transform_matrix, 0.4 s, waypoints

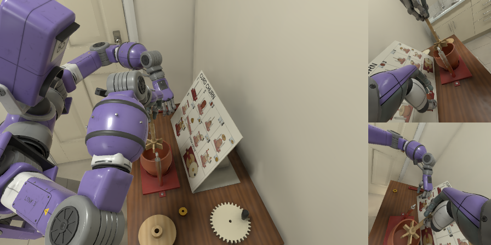R 434 -37 279, 2 5 -100, 50 86 5, 3, tips 16 36 124, 23 53 125, 6 55 125, -10 43 56. L 494 163 134, 0 0 -100, -35 94 0, 24, tips 15 -27 124, 21 -66 126, 4 -67 126, -13 -66 121. Base. Camera 431 -579 740, 15 72 -68, 98 -21 0
right matrix: -0.866 0.500 0.020 0.434 0.500 0.865 0.047 -0.037 0.006 0.051 -0.999 0.279; gripper: 0.003; thumb: 0.016 0.036 0.124; index: 0.023 0.053 0.125; middle: 0.006 0.055 0.125; ring: -0.010 0.043 0.056
left matrix: -0.937 -0.348 -0.001 0.494 -0.348 0.937 0.003 0.163 0.000 0.003 -1.000 0.134; gripper: 0.024; thumb: 0.015 -0.027 0.124; index: 0.021 -0.066 0.126; middle: 0.004 -0.067 0.126; ring: -0.013 -0.066 0.121
base: 0.000 0.000 0.000

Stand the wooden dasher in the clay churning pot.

right matrix: -0.866 0.500 0.023 0.434 0.501 0.864 0.056 -0.037 0.008 0.060 -0.998 0.271; gripper: 0.000; thumb: 0.015 0.043 0.122; index: 0.023 0.050 0.124; middle: 0.005 0.050 0.123
left matrix: -0.937 -0.349 -0.001 0.494 -0.349 0.937 0.003 0.163 0.000 0.003 -1.000 0.134; ring: -0.013 -0.066 0.122
